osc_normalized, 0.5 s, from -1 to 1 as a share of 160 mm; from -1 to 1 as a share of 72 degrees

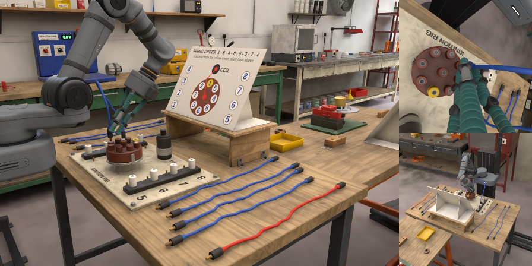R 368 35 149, -58 13 -81, -79 18 59, 20. Base. Camera -46 -970 446, 58 76 -29, 79 -61 -1

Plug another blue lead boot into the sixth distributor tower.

[0.000, 0.000, -0.051, 0.000, 0.000, 0.000, 1.00, 0.000, 0.000, 0.000]
